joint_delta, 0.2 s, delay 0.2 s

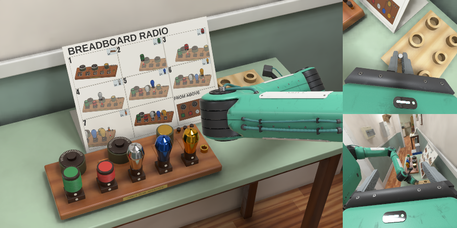R joints 27 37 8 119 -60 79 -29, 481 -226 461, 9 99 -7, 99 -10 -9, 110. L joints 68 28 -104 106 -157 87 112, 587 123 49, 61 24 -75, 36 -93 -1, 11. Torso joints 727. Camera -190 1024 1082, 59 -45 -67, -60 -80 1

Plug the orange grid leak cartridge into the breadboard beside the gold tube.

R501500500500500500501500 L526558516553536543524489
